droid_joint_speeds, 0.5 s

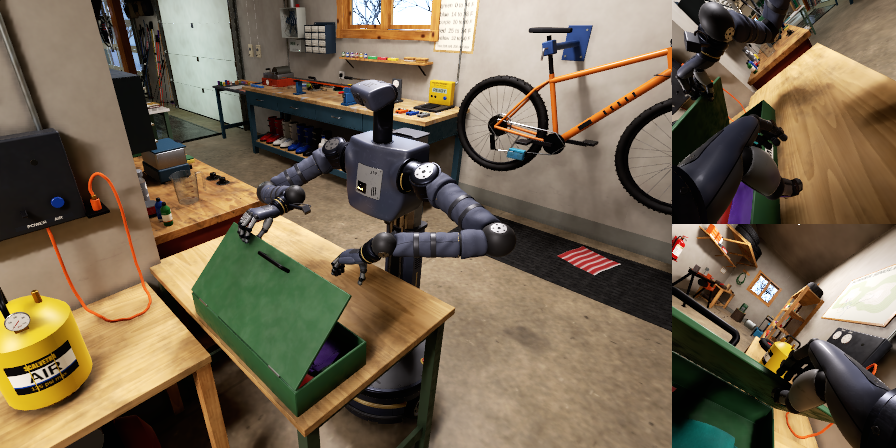R joints 57 32 -64 122 -3 -86 68, 587 -81 276, 62 1 -79, 79 1 62, 18, tips 15 29 125, 21 63 126, 4 62 126, -12 63 122, -27 65 110. L joints 57 73 -72 128 -77 45 139, 371 163 153, 2 -17 -99, -15 97 -17, 62, tips 15 -8 125, 21 -85 126, 4 -85 125, -13 -86 122, -28 -88 110. Torso joints 716. Base. Camera 1134 964 926, -59 -67 -46, -74 67 -2

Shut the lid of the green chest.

[-0.22, 0.08, -0.21, 0.14, -0.46, 0.02, 0.20, 0.82, 0.000, 0.001, -0.002, 0.000, 0.000, 0.000, 0.000, 0.000, 0.000, 0.000, 0.000, 0.000, 0.000, 0.000, 0.000, 0.00, 0.00, 0.00, 0.00, 0.00, 0.00, 0.00, 0.35, 0.000, 0.000, 0.000, 0.000, 0.000, 0.000, 0.000, 0.000, 0.000, 0.000, 0.000, 0.000, 0.000, 0.000, 0.000, 0.000, 0.000, 0.000, 0.000]
